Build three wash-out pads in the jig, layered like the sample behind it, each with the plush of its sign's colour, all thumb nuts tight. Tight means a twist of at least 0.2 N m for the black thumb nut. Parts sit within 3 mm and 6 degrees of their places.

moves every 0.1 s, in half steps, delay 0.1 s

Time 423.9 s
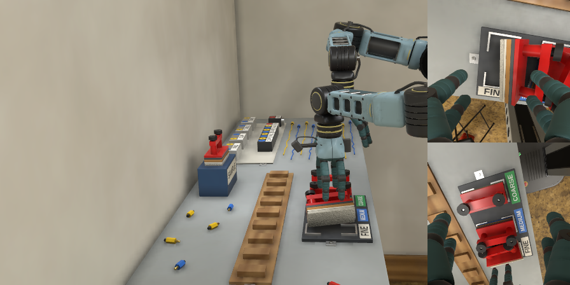C514 R580603645500600500589500455112t518434631i519566631m481566631r481434631e600541719 L563621597500600500504500600076t519546631i519454631m481454631r481545631e599562530

L503546504
L503542504
L502534502
L504526497
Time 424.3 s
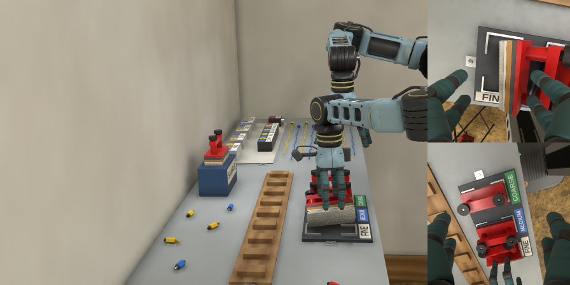C514 R580603645500600500589500455112t518434631i519566631m481566631r481434631e600541719 L563628597500600500504500600076t519546631i519454631m481454631r481545631e599564530

L502514491
L501506487
L501500485
L503498485
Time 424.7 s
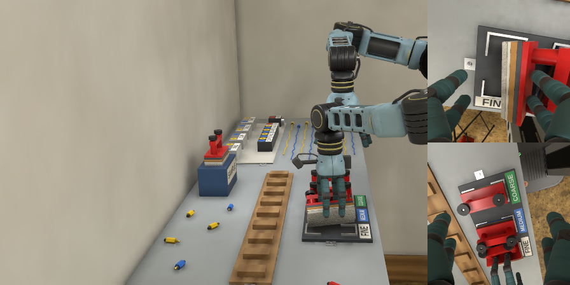C514 R580603645500600500589500455112t518434631i519566631m481566631r481434631e600541719 L563631596500600500504500600076t519546631i519454631m481454631r481545631e599565530

L503496485
L503496483
L501496484
L501498484
